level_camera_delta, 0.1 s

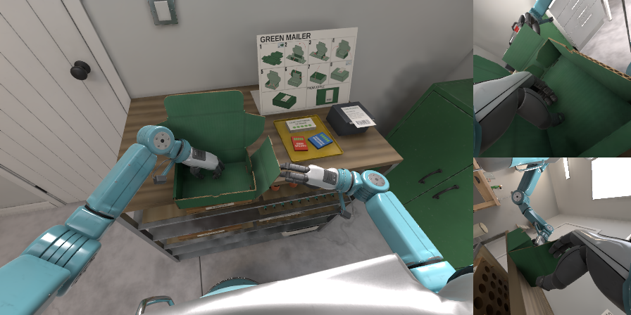R 140 475 299, -76 52 40, -61 -78 -14, 57, tips 16 10 124, 21 83 125, 4 82 125. L -92 529 334, -1 99 11, -99 0 -14, 27, tips 15 -24 123, 21 -65 124, 4 -67 125. Base. Camera 546, 0 79 61, 100 0 0

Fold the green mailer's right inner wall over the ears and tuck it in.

R465489532493499505501t500500500i500499500m500501500 L499517499499500499485t501489499i500502500m500502500 B500500500
